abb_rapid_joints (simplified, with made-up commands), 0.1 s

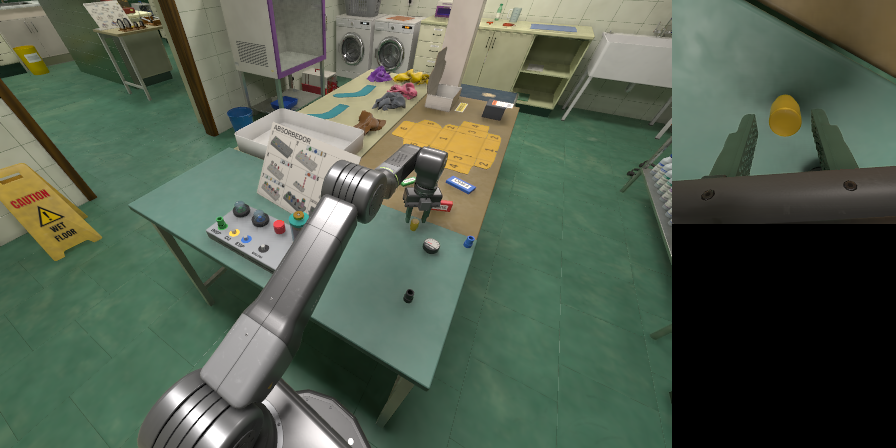R joints 84 77 21 0 82 -32, 73 -762 50, 0 0 -100, -79 -62 0, 45. Torso joints 472. Base. Head -52 45. Camera -121 -68 696, 43 -55 -71, -79 -62 0
MoveAbsJ [84.1,77.1,21.2,0.0,81.8,-32.2], v10, fine, tool0;
g_MoveTo 44.9;
Set_torso [472.1];
Set_base [0.0,0.0,0.0];
Set_head [-52.0,45.1];

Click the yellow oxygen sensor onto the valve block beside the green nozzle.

MoveAbsJ [84.2,78.3,21.6,0.0,80.0,-32.8], v150, fine, tool0;
